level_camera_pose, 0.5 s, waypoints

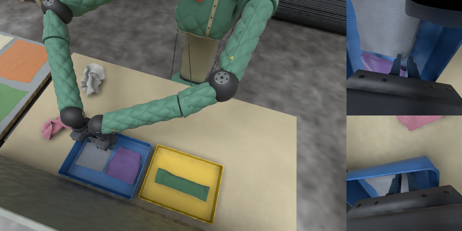R -406 821 217, -7 98 -18, 32 19 93, 17. L -288 821 179, -6 98 -18, 32 19 93, 17. Base. Camera 847, 3 92 40, 100 -4 0
R399705304493598482532519593017 L428705295494598482532519593017 B500500500

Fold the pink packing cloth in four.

R399705305494599485532516593026 L428705296495599485532516594026
